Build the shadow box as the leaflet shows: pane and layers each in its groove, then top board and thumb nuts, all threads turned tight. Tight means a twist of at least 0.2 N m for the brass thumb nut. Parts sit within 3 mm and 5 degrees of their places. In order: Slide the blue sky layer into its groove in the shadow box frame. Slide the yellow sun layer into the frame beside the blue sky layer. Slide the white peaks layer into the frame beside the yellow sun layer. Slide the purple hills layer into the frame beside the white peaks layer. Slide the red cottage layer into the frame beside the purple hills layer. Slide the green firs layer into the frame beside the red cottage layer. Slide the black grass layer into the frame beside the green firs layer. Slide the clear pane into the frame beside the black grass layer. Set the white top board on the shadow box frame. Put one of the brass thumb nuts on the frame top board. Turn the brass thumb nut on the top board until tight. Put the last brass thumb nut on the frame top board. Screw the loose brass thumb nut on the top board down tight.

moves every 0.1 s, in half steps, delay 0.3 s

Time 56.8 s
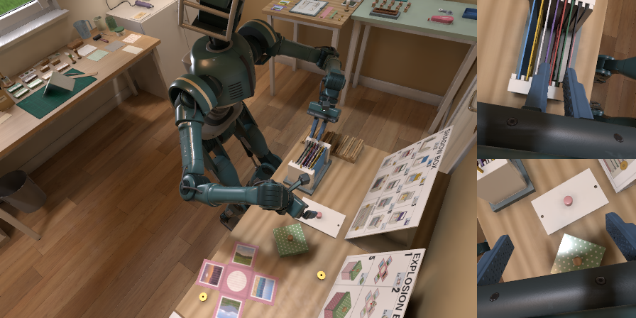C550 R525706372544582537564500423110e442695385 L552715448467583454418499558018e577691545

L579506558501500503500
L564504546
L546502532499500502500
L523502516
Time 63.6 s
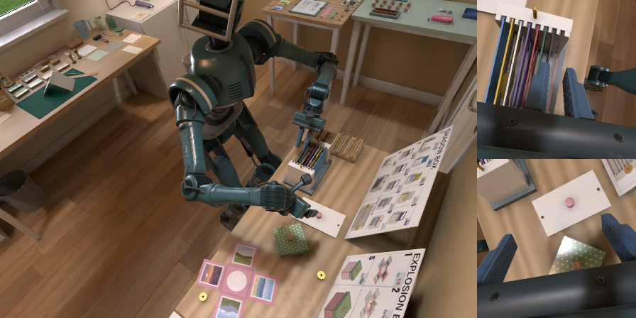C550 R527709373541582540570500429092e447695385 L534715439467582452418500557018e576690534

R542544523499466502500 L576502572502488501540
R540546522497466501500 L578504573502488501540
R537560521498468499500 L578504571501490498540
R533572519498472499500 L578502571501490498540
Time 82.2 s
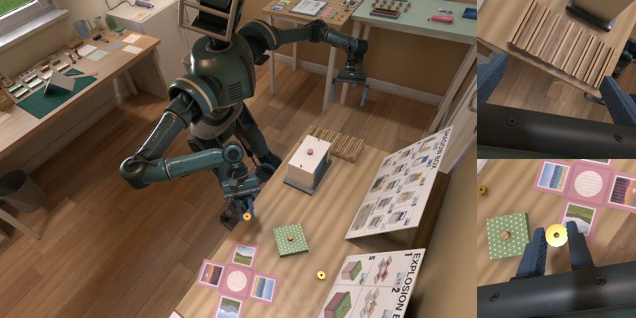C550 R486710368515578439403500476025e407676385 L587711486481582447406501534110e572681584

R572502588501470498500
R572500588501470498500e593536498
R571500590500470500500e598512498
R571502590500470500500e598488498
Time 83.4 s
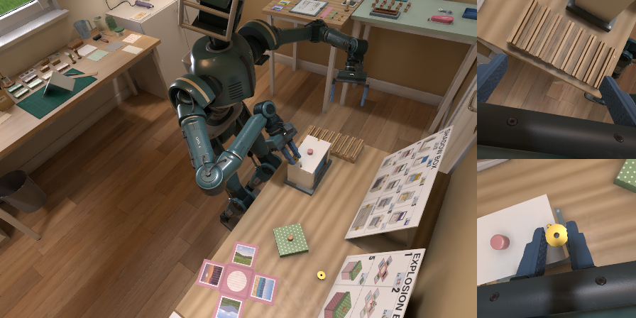C550 R530711420548578460435500424025e459683384 L587711486481582447406501534110e572682584

hold
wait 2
R511504492
R520510483
R519512485498498499500
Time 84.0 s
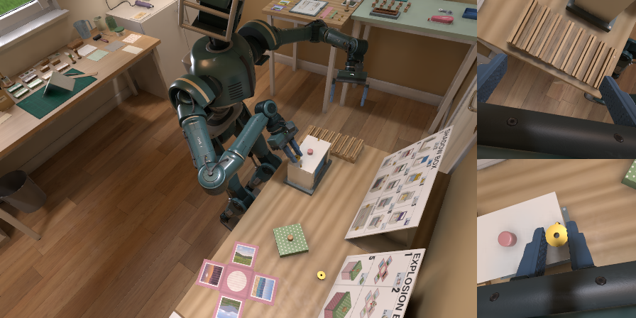C550 R530711420548578460436500424025e459683384 L587711486481582446406501534110e572682584

R512512490
R504512496
R501514498
R500514500
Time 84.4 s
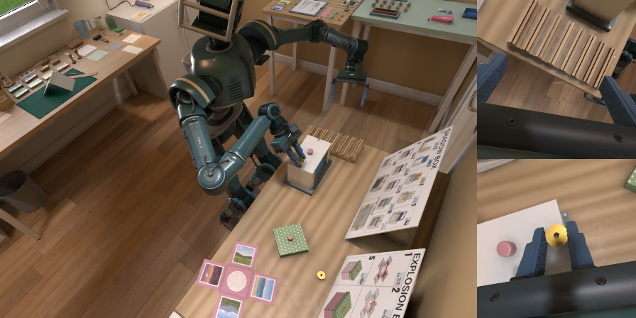C550 R533713417548578460436500423025e458684384 L587711485481582446406501534110e572682584

R500512500
hold
hold
hold
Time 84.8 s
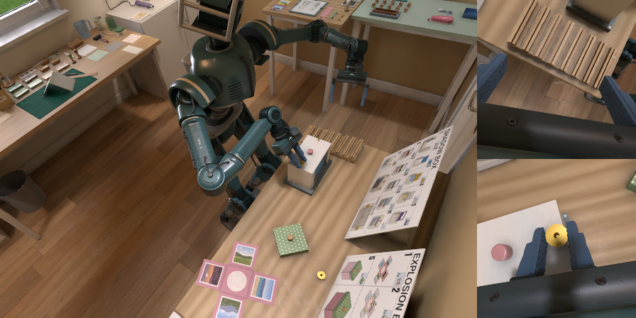C550 R534716417548578460436500423025e457685384 L587711486481582446406501534110e572682584

R500502500500500500512
hold
hold
hold
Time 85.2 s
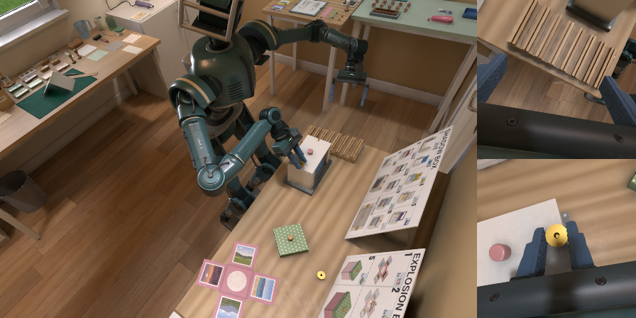C550 R534717417548578460436500423025e457685384 L587711486481582446406501534110e572682584

R500500500503498504500
R499500502506494510500
R499502502511490519500
R499502502514488525500
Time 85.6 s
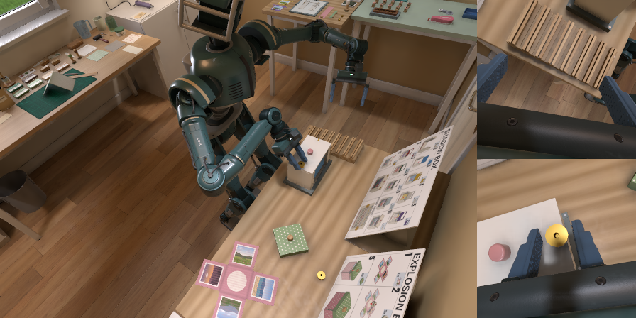C550 R534717417548578460436500423037e457685384 L587711486481582446406501534110e572682584

R499502502517486529500
R499502502519484530500
R499504502518484531500
R499502502516484530500
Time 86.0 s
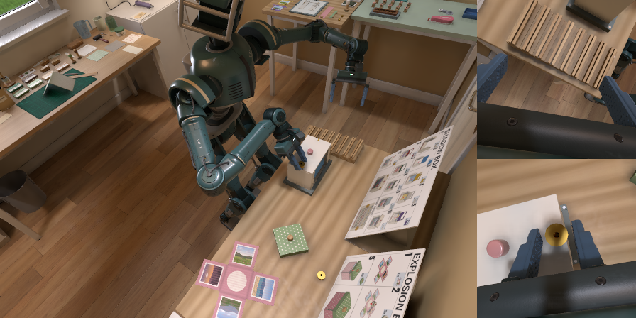C550 R533718417538588471443498418037e458683384 L587711486481582446406501534110e572682584

R499500502517484529500
R497500501519484530500
R497500501515486528500
R498500499512490522500e520486505
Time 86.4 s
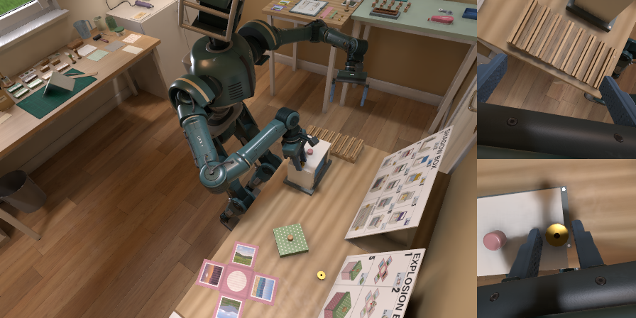C550 R533718418519597487454498411037e462681384 L587711486481582446406501534110e572682584

R498500499507468513500e510470498
R498500499502428505500
R500500500500400500500
R500500500500392500500
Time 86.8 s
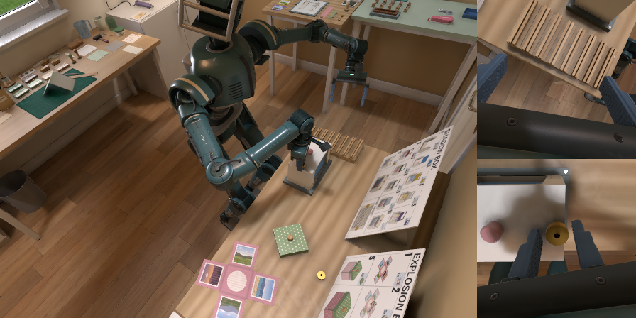C550 R533718418501600500465500406037e466677385 L587711486481582446406501534110e572682584

R500502500500390500500
R500500500500390500500
R500500500501390498500
R500500500501390498500
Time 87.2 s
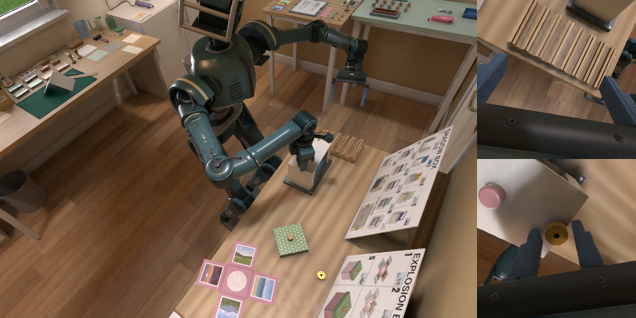C550 R533718418500600500537500407037e466676385 L587711486481582446406501534110e572682584

R500500500500390500500
R500500500500390500500
R500500500500390500500
R500500500500390500500
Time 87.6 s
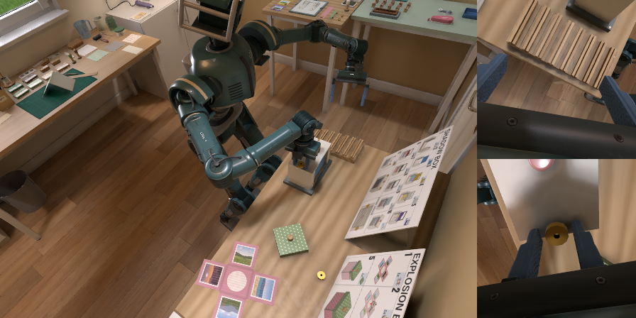C550 R533718418501600500594499465037e466675385 L587711485481582446406501534110e572682584

R500500500500390500500
R500500500500390500500
R500500500500390500500
R500500500500390500500
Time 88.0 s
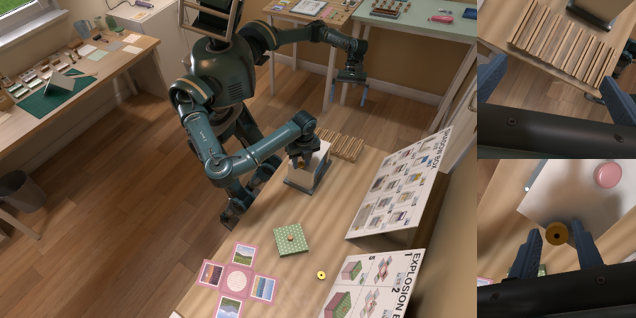C550 R533718418501600500589499546037e466674385 L587711486481582446406501534110e572682584

R501500498500414500500e500490500
R501500498500460500500
R500500500
hold
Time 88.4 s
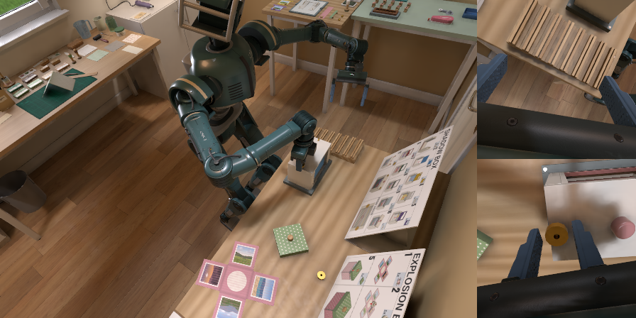C550 R533718418501600500527500596037e466673384 L587711486481582446406501534110e572681584

hold
R500498500500500500500
hold
R500500500
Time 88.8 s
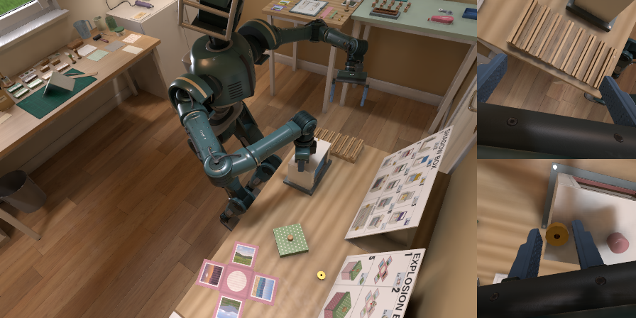C550 R533718418501600500518500598037e466672384 L587711486481582446406501534110e571681584

hold
R500502500500506500483
R500502500500514500500
R502500501500538500500
R500500500499576502500
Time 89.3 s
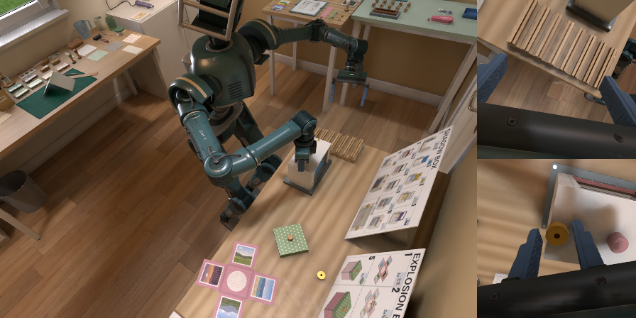C550 R533718418501600500520500598034e466672384 L587711486481582446406501534110e571681584

R500500500500600500500
R500500500500606500494
R500500500500606500500
R500500500500606500500
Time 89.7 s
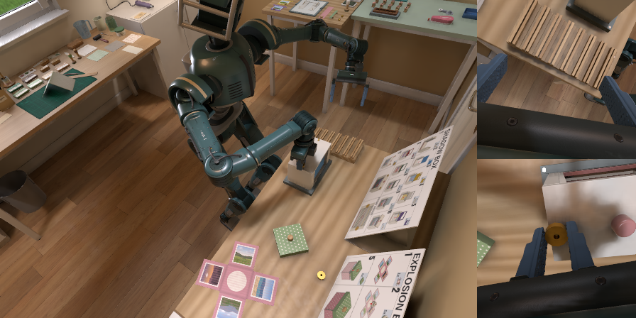C550 R533719418500600500564500577025e466673385 L587711486481582446406501534110e571681584

R500500500500608500500
R500500500499608502500
R500500500499606502500
R500500500500606500500
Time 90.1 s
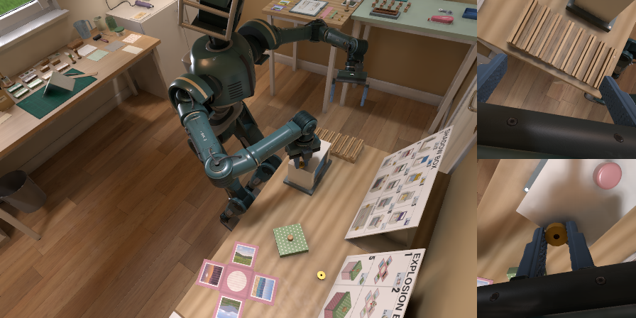C550 R533719418501600500600499506025e466675385 L587711486481582446406501534110e572681584

R500500500500608500500
R500500500500608500500e500500500
R500500500499606502500
R500500500499606502500
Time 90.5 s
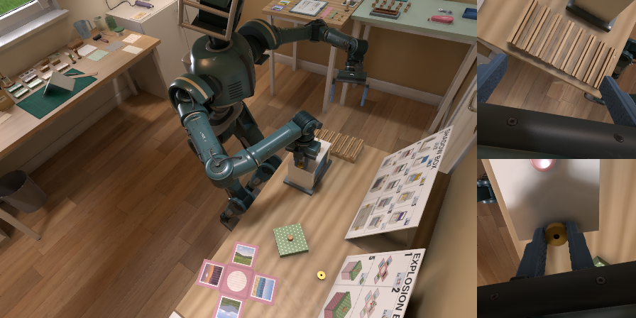C550 R533719418501600500573500432025e466676385 L587711486481582446406501534110e571681584

R500500500500606500500
R500500500500606500500
R500500500500608500500
R500500500500608500500
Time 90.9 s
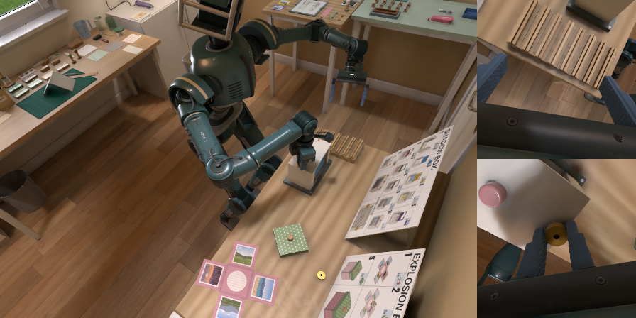C550 R533719418500600500502500400025e466676385 L587711486481582446406501534110e572681584

R500500500499606502500
R500500500499606502500
R500500500498608499500
R500500500498606499500
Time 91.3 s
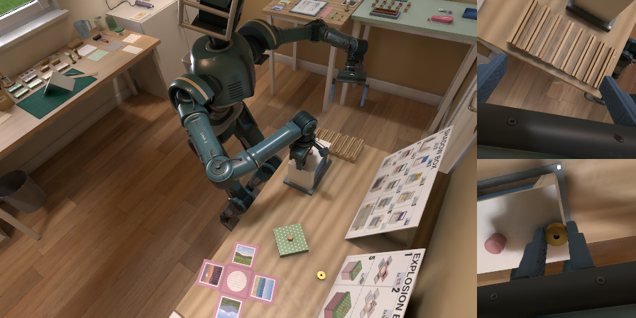C550 R533719418500600500429500430025e466678386 L587711486481582446406501534110e572681584

R500500500500606500500e503496499
R500500500500606500500e500480496
R500500500500608500500
R500500500500608500500
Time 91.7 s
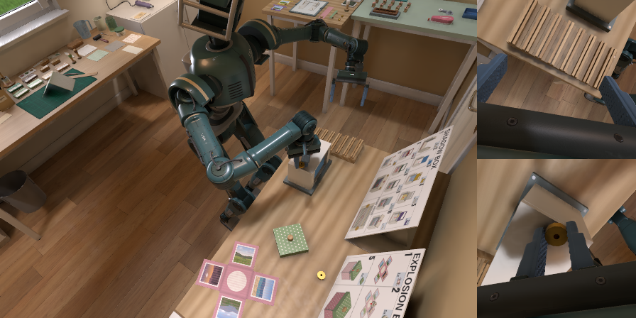C550 R533719418501600500400501503024e466679386 L587711486481582446406501534110e572681584

R500500500500582500500
R500500500500540500500
hold
hold
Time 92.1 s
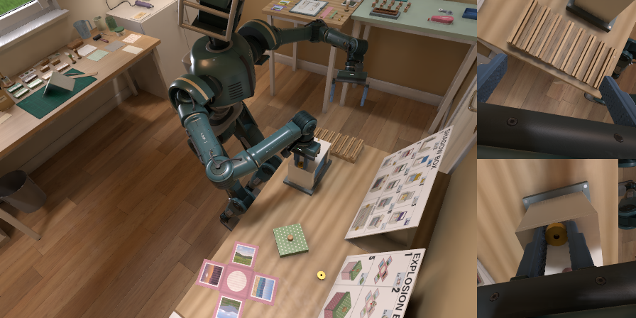C550 R533719418501600500428501570024e466678385 L587711486481582446406501534110e572681584

R502500501500490500511
R501500503500474500500
R499500502500442500500
R500500500500410500500
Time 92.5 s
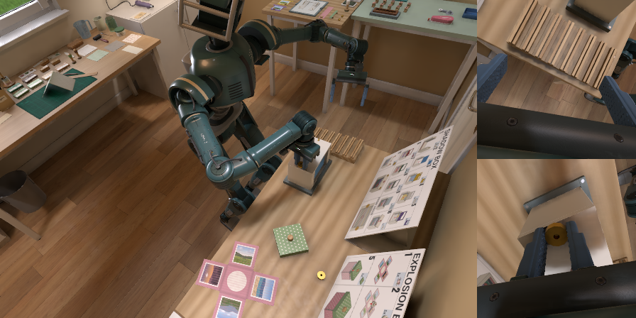C550 R533719418501600500429501571029e466678385 L587711486481582446406501534110e572681584

R500500500500394500500
R500500500500392500500
R500498500500392500500
R500498500500392500500
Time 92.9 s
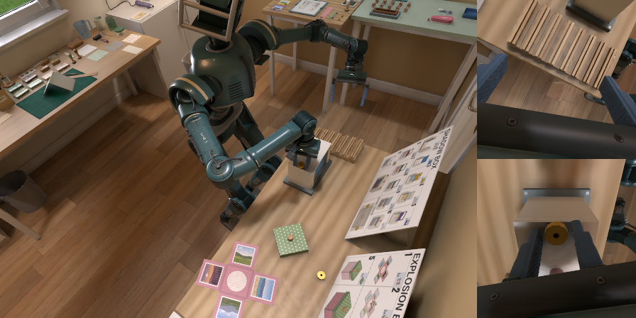C550 R533719418501600500402501518035e466677385 L587711486481582446406501534110e572681584

R500500500500392500500e499486497
R500502500500392500500
R501500498500392500500
R500500500500392500500
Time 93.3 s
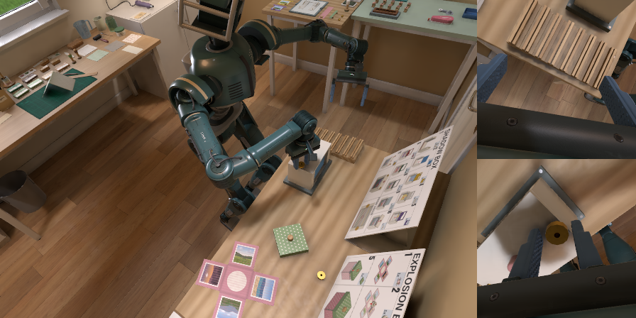C550 R533719418501600500419500441035e466675385 L587711486481582446406501534110e572681584

R500500500500392500500
R500500500500392500500
R500500500502392501500
R500500500502392501500
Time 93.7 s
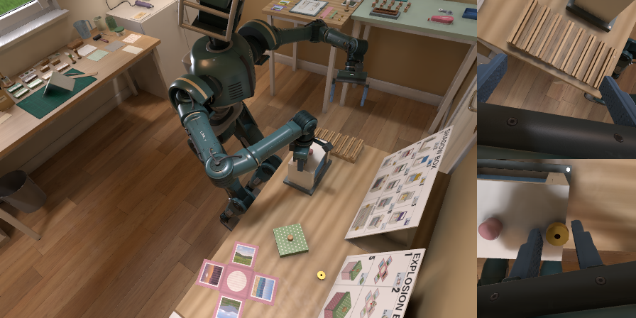C550 R533719418501600500488500401035e466674385 L587711486481582446406501534110e572681584

R500500500500392500500
R500500500500392500500
R500500500500392500500
R500500500501392498500
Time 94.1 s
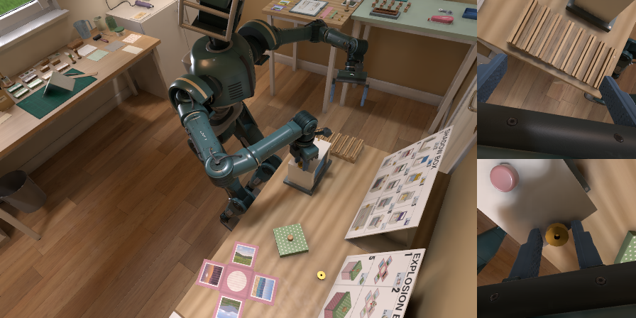C550 R533719418500600500564500424035e466673385 L587711486481582446406501534110e572681584

R500500500501392498500
R498500499500392500500
R500500500500392500500
R500500500500392500500
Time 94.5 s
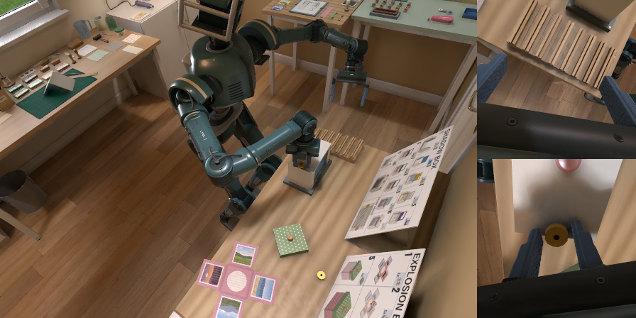C550 R533719418501600500600499495035e466673385 L587711486481582446406501534110e572681584

R500500500500392500500
R500500500500392500500
R500500500500392500500
R500500500500392500500
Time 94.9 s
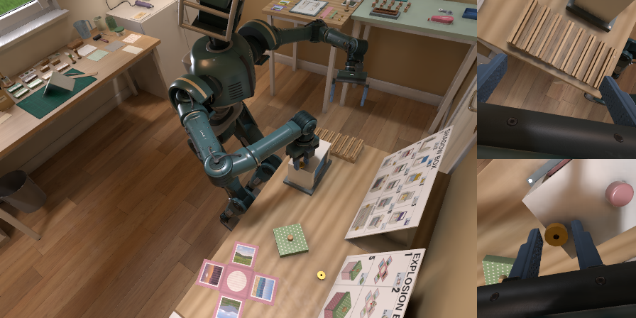C550 R533719418501600500572499570035e466672384 L587711486481582446406501534110e572681584

R500500500500392500500
R500500500500402500484
R500500500499448502500
R500500500499502502500
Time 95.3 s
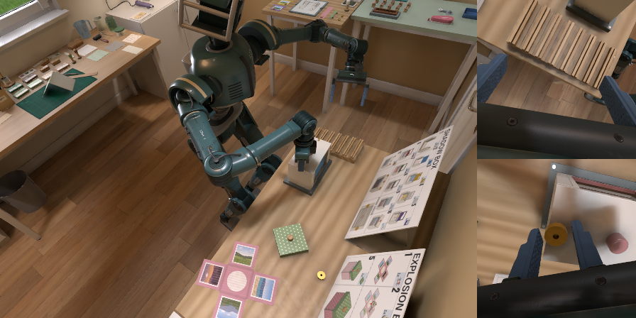C550 R533719418501600500498500600035e466672384 L587711486481582446406501534110e572681584

R500500500500554500500e500496500
R500500500500592500500
R500500500500606500494
R502500501500608500500
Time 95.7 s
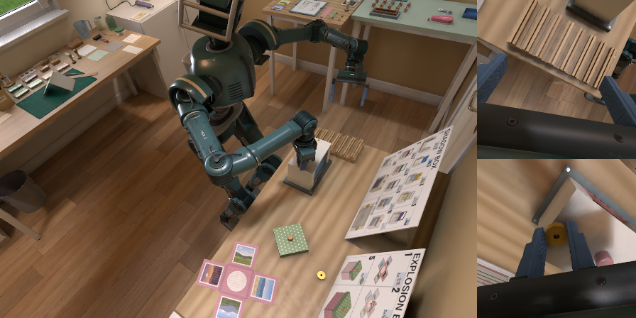C550 R533719418500600500493500600025e466671384 L587711485481582446406501534110e572681584

R502500501500608500500
R500500500500608500500
R500500500498608499500
R500500500500608500500
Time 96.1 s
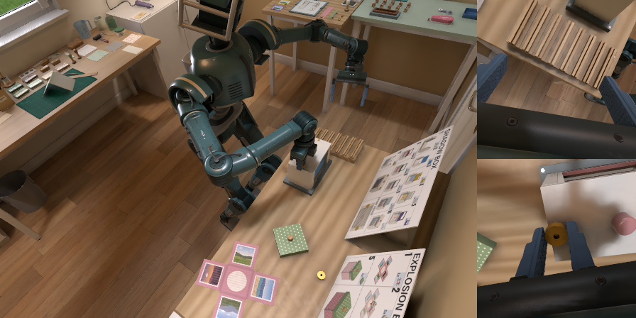C550 R533719418500600500567500574025e466672385 L587711485481582447406501534110e572681584

R500500500500608500500
R500500500499608502500e502498501
R500500500499608502500
R500500500500608500500
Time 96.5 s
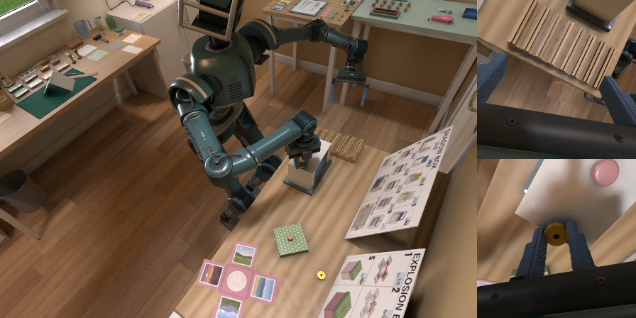C550 R533719418501600500600499502025e466673385 L587711486481582446406501534110e572681584

R500500500500608500500
R500500500500610500500
R500500500500610500500
R500500500500608500500
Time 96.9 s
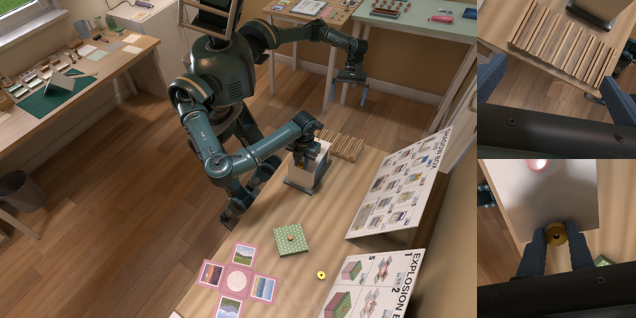C550 R533719418501600500569500428025e466673385 L587711486481582446406501534110e571681584

R500500500500608500500e503496499
R500500500499608502500 Le502500501
R500500500499608502500
R500500500500608500500
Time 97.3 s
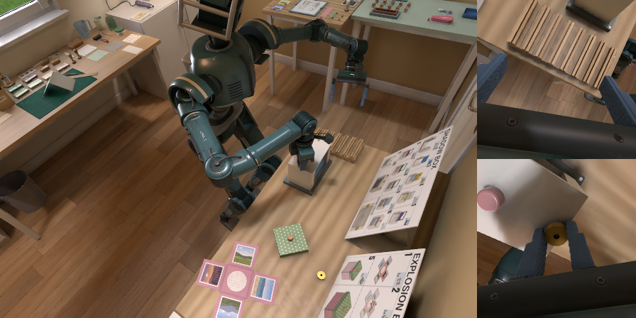C550 R533719418501600500494500400025e466674385 L587711486482582446406501534110e572681584

R500500500500608500500
R500500500500608500500
R500500500500608500500
R500500500499608502500
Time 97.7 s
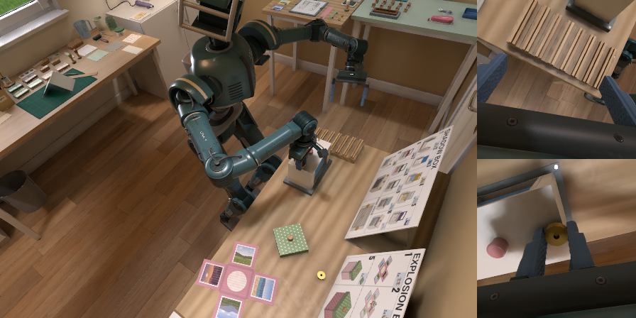C550 R533719418500600500423501436025e466675385 L587711486481582447406501534110e572681584

R500500500499608502500
R500500500500608500500
R500500500499608502500
R499500502499602502500
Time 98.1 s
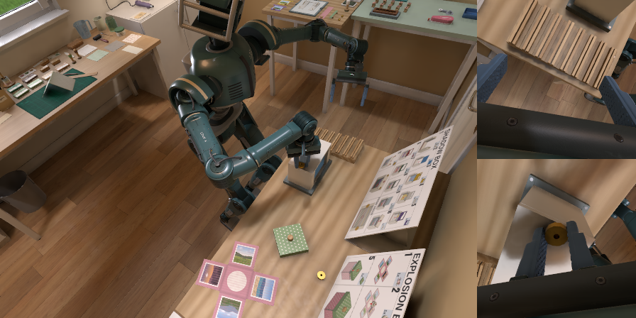C550 R533719418501600500401501513025e466676385 L587711486481582446406501534110e572681584

R499500502500564500500
hold
hold
R500500500500500500500
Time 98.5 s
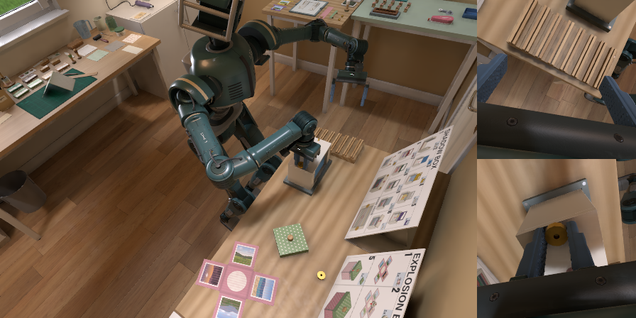C550 R533719418501600500431500572025e466677385 L587711485481582447406501534110e572681584

R500500500500498500510
R500500500500490500500
R500498500500476500500
R500498500500442500500
R500500500500410500500
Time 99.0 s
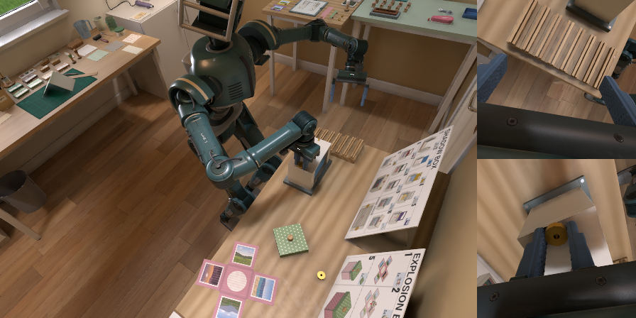C550 R533719418500600500431500572031e466677385 L587711486481582446406501534110e572681584

R500500500500396500500
R500500500500392500500
R500500500500392500500
R500500500500392500500
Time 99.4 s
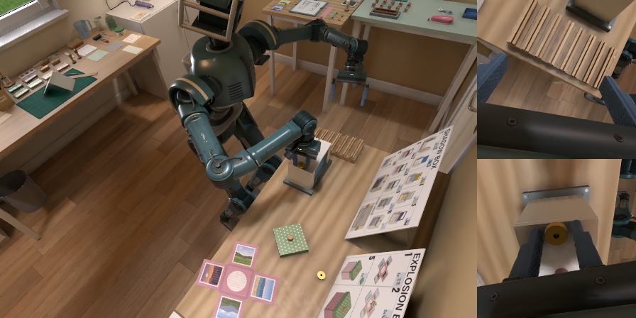C550 R533719418500600500404500529035e466676385 L587711486481582446406501534110e572681584

R500500500500392500500
R500500500500392500500
R500500500500392500500
R500500500502392501500
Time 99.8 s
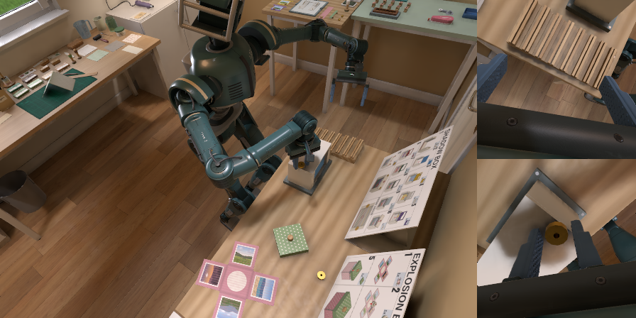C550 R533719418500600500414500450035e466675385 L587711486481582446406501534110e572681584

R500500500502392501500
R500500500500392500500
R500500500501392498500
R500500500501392498500
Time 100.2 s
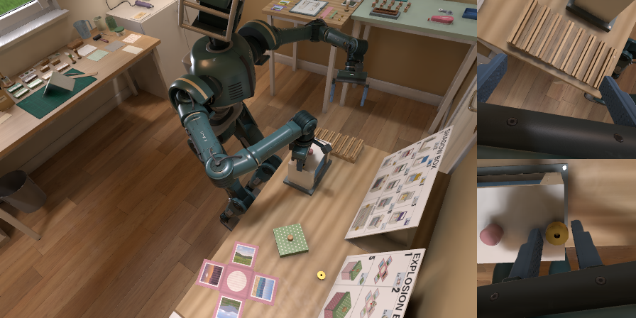C550 R533719418500600500478500402035e467674385 L587711486481582446406501534110e572681584

R500500500500392500500
R500500500500392500500
R500500500500392500500
R500500500500392500500
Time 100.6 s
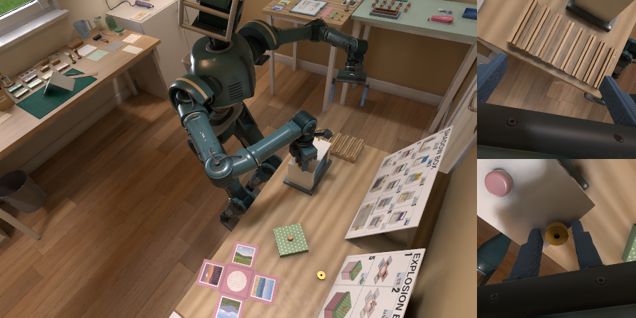C550 R533719418501600500556499417035e466674385 L587711486481582446406501534110e572681584

R500500500500392500500
R501500498500392500500e500492500
R501500498500392500500
R500500500500392500500
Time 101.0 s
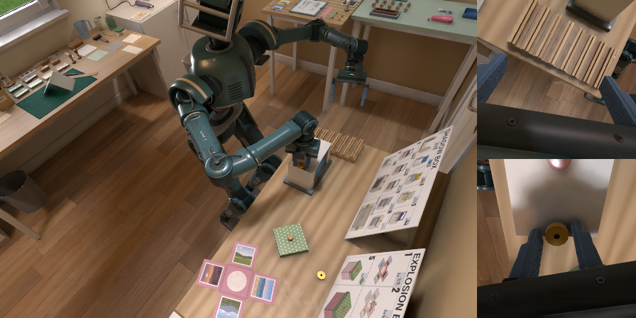C550 R533719418501600500599499485035e466673385 L587711486481582446406501534110e572681584

R500502500500392500500
R500500500500392500500
R500500500500392500500
R500500500500392500500
